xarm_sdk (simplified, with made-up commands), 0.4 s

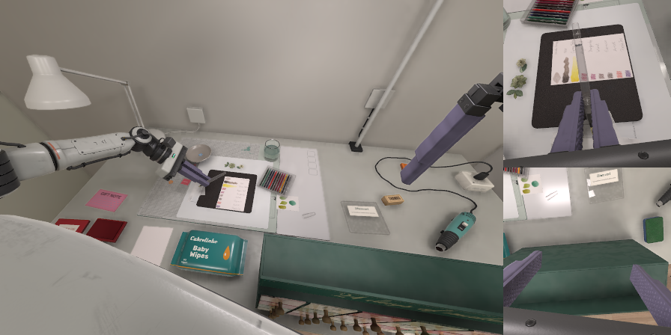R 390 -201 399, 0 0 -100, 0 -100 0, 128. L 472 339 56, 18 -64 -75, -96 -27 0, 11. Base. Head 21 49. Camera 143 28 612, 62 24 -75, 36 -93 0
right.set_servo_cartesian([390.1, -200.7, 399.1, 180.0, 0.1, -0.1])
right.set_gripper_position(850)
left.set_servo_cartesian([472.2, 339.3, 55.9, -179.7, -41.8, -74.5])
left.set_gripper_position(73)
base.move(0.0, 0.0, 0.0)
head.move(20.9, 48.7)

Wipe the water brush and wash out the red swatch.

left.set_servo_cartesian([467.4, 323.9, 49.1, -179.7, -41.8, -74.5])
left.set_gripper_position(59)
base.move(-0.2, 0.0, 0.0)
